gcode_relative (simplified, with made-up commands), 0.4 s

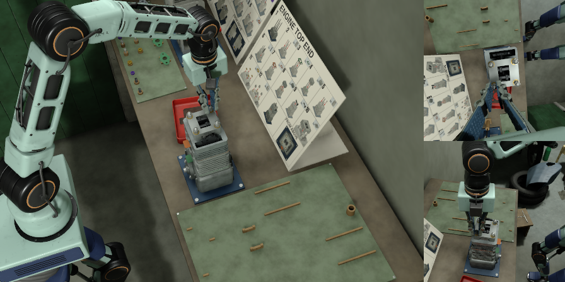R 499 172 254, 0 0 -100, -99 -14 0, 12. Base. Camera 258 -830 1469, 14 58 -80, 95 -31 -7

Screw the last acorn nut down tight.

G91 G1 X-1.0 Y0.2 Z-0.2 A-0.1 B0.0 C-41.4 S22.2
